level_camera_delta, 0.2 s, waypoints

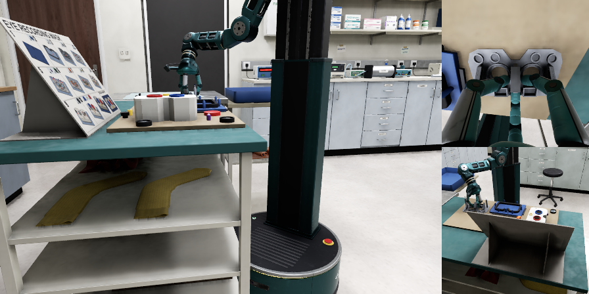R -142 112 1319, 0 100 0, 20 -1 98, 24, tips 0 -21 152, 18 10 152, -17 10 152. Base. Camera 1014, 0 26 97, 100 1 0

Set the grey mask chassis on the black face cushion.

R500500500499500500485t500509500i493496500m507495500 B501500500
